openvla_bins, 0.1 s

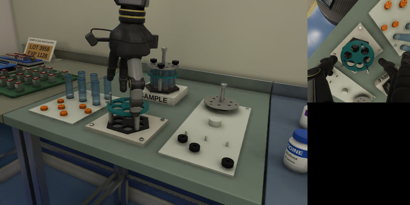R -65 -20 597, -9 91 40, -30 -41 86, 120, tips 0 -74 176, 30 120 161, 0 69 178, -30 118 163. Camera 295, 4 -93 -37

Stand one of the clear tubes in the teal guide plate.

128 121 125 128 128 128 200 128 129 128 128 128 128 128 128 128 128 128 128
